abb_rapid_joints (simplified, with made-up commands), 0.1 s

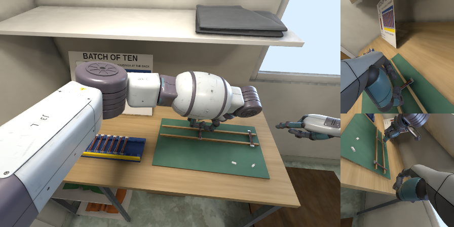R joints 52 93 -55 107 127 -17 -80, 616 -533 90, 41 -10 -91, 57 80 18, 0, tips 44 96 117, 40 136 150, 8 49 80. L joints 104 -1 -103 81 64 -113 155, 674 -139 51, 3 5 -100, -31 -95 -6, 9, tips 24 -37 133, 26 -79 135, 9 -54 93. Torso joints 469. Base. Head 0 46. Camera 203 -1 631, 70 0 -72, 0 -100 0
T_ROB_R: MoveAbsJ [52.2,92.8,-54.6,106.6,127.0,-17.5,-79.7], v10, fine, tool0;
T_ROB_R: g_MoveTo 0.0;
T_ROB_R: Set_thumb [44.5,95.8,117.1];
T_ROB_R: Set_index [39.9,135.7,149.9];
T_ROB_R: Set_middle [7.7,49.4,80.4];
T_ROB_L: MoveAbsJ [103.7,-1.0,-102.9,80.7,64.3,-112.6,154.7], v10, fine, tool0;
T_ROB_L: g_MoveTo 9.3;
T_ROB_L: Set_thumb [23.8,-36.9,133.1];
T_ROB_L: Set_index [26.3,-79.0,135.4];
T_ROB_L: Set_middle [8.8,-54.3,93.1];
Set_torso [469.1];
Set_base [0.0,0.0,0.0];
Set_head [-0.1,45.7];

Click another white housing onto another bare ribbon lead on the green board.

T_ROB_R: Set_thumb [44.5,96.3,117.6];
T_ROB_R: Set_index [39.8,135.7,149.9];
T_ROB_R: Set_middle [7.7,49.4,80.3];
T_ROB_L: MoveAbsJ [106.8,2.4,-104.2,87.9,64.1,-105.4,147.7], v300, fine, tool0;
T_ROB_L: g_MoveTo 9.4;
T_ROB_L: Set_thumb [23.9,-37.0,133.1];
T_ROB_L: Set_index [25.5,-78.7,135.4];
T_ROB_L: Set_middle [8.0,-54.4,93.0];
Set_base [0.1,0.0,0.0];
